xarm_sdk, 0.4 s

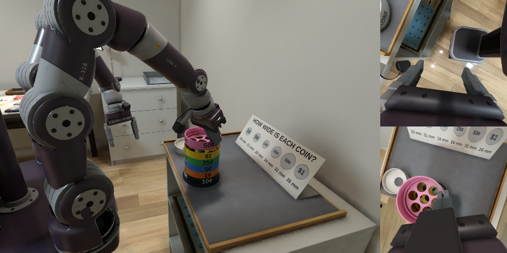R 459 -152 176, 47 4 -88, 12 -99 2, 4. L 299 216 69, 3 -34 -94, -100 3 -5, 94. Camera 21 -601 486, 55 73 -40, 80 -60 1
right.set_servo_cartesian([459.1, -152.0, 175.8, 178.6, -28.3, 7.6])
right.set_gripper_position(33)
left.set_servo_cartesian([298.6, 215.5, 68.8, -177.1, -19.7, -92.8])
left.set_gripper_position(850)

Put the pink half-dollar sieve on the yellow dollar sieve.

right.set_servo_cartesian([458.7, -151.8, 161.1, 178.7, -28.3, 7.7])
right.set_gripper_position(0)
left.set_servo_cartesian([298.7, 215.5, 68.8, -177.1, -19.7, -92.9])
